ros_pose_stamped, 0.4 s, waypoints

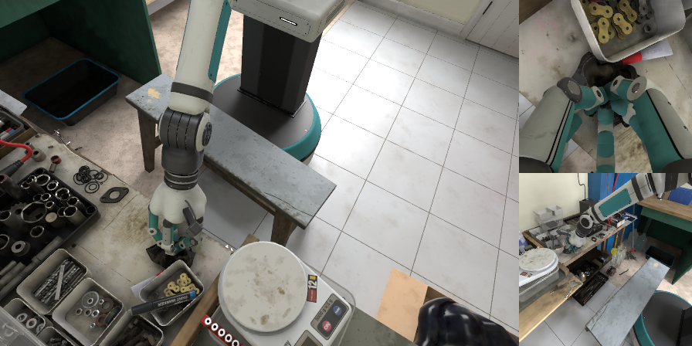R 805 239 658, 47 15 -87, 3 -99 -15, 3, tips 0 -7 142, 10 -5 144, 7 8 144, -6 9 144, -9 -5 144. Camera 924 451 1259, -51 -22 -83, -52 85 9
pose: {position: {x: 0.8051, y: 0.2392, z: 0.6576}, orientation: {x: -0.967, y: 0.002, z: -0.243, w: 0.078}}
gripper: {position: 0.0031}
thumb: {thumb_x: 0.0000, thumb_y: -0.0073, thumb_z: 0.1421}
index: {index_x: 0.0095, index_y: -0.0053, index_z: 0.1439}
middle: {middle_x: 0.0073, middle_y: 0.0078, middle_z: 0.1440}
ring: {ring_x: -0.0062, ring_y: 0.0088, ring_z: 0.1442}
little: {little_x: -0.0094, little_y: -0.0051, little_z: 0.1442}

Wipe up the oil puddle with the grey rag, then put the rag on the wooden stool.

pose: {position: {x: 0.7948, y: 0.2621, z: 0.6577}, orientation: {x: -0.967, y: -0.011, z: -0.242, w: 0.081}}
gripper: {position: 0.0222}
thumb: {thumb_x: 0.0000, thumb_y: 0.0115, thumb_z: 0.1270}
index: {index_x: -0.0211, index_y: 0.0066, index_z: 0.1161}
middle: {middle_x: -0.0135, middle_y: -0.0187, middle_z: 0.1153}
ring: {ring_x: 0.0134, ring_y: -0.0187, ring_z: 0.1156}
little: {little_x: 0.0222, little_y: 0.0077, little_z: 0.1155}
